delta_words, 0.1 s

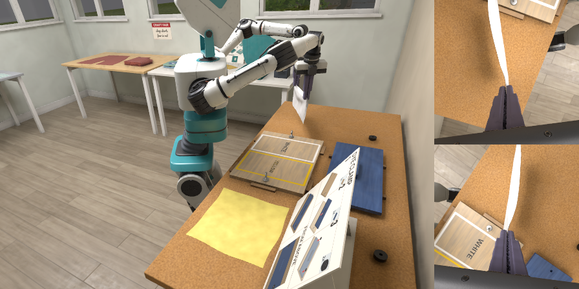R 388 461 1195, 0 99 10, 100 0 -3, 2. L 393 465 1406, -1 100 -1, -100 0 2, 2. Base. Camera 679, -3 50 86, 100 6 0

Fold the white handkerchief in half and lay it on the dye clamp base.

R right 6 down 1 near 20 ccw 9 close 2 L left 25 near 22 ccw 8 close 2 B500500500
